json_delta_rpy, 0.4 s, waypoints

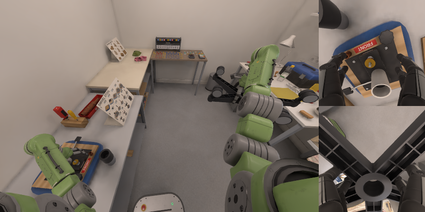R 583 -550 1104, 0 0 -100, 86 -51 0, 118, tips 17 -64 145, 18 70 144, -18 45 146, -18 -40 146. L 372 489 845, 0 0 -100, -81 59 0, 119, tips 19 66 147, 18 -69 147, -18 -69 147, -18 69 147. Base. Camera 117 -11 1546, 70 -7 -71, -10 -100 0

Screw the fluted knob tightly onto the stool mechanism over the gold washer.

{"right": {"position": {"x": -0.8, "y": 0.5, "z": 4.9}, "rotation": {"roll": -0.8, "pitch": 0.3, "yaw": 0.0}, "grip": 0.82, "thumb": {"thumb_x": 2.1, "thumb_y": 61.0, "thumb_z": -7.0}, "index": {"index_x": -1.0, "index_y": -80.0, "index_z": -11.0}, "middle": {"middle_x": -1.0, "middle_y": -72.0, "middle_z": -42.0}, "ring": {"ring_x": -1.0, "ring_y": 67.0, "ring_z": -40.0}}, "left": {"position": {"x": -34.6, "y": -1.3, "z": 2.4}, "rotation": {"roll": 0.1, "pitch": -0.4, "yaw": 38.1}, "grip": 0.74, "thumb": {"thumb_x": 0.0, "thumb_y": -9.2, "thumb_z": -1.2}, "index": {"index_x": 0.0, "index_y": 17.2, "index_z": -0.3}, "middle": {"middle_x": 0.0, "middle_y": 18.3, "middle_z": -0.3}, "ring": {"ring_x": 0.0, "ring_y": -18.3, "ring_z": -0.3}}}
